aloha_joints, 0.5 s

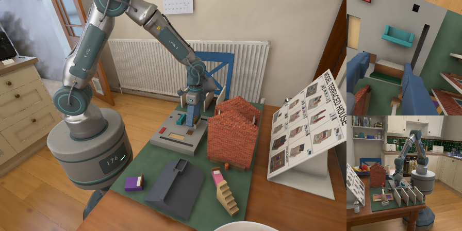R joints -43 32 110 0 39 33, 405 347 817, -1 -1 -100, -17 99 -1, 76. Torso joints 87. Base. Camera 774 -278 1341, -52 63 -57, 81 58 -9
[-0.748, 0.557, 1.918, -0.001, 0.676, 0.578, 0.84, 0.087, 0.000, 0.000, 0.000]

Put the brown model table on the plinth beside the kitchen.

[-0.746, 0.466, 1.875, -0.003, 0.807, 0.348, 0.84, 0.087, 0.000, 0.000, 0.000]
